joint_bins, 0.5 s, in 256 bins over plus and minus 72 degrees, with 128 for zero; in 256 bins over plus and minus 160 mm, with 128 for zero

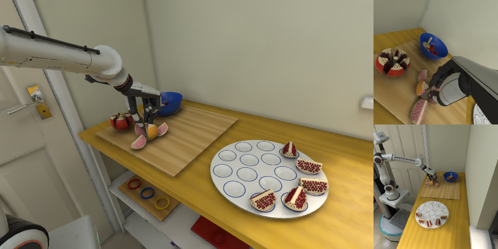R joints -40 -7 116 -21 40 7, 468 342 94, -1 0 -100, 87 50 -1, 18, tips 21 47 177, 34 86 178, 9 86 178, -14 57 94, -31 56 84. Torso joints 333. Base. Camera 282 -365 452, 41 77 -48, 86 -51 -9

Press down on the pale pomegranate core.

132 127 124 144 132 100 11 128 135 127 128 125 128 128 124 127 128 128 126 128 128 128 128 128 128 128
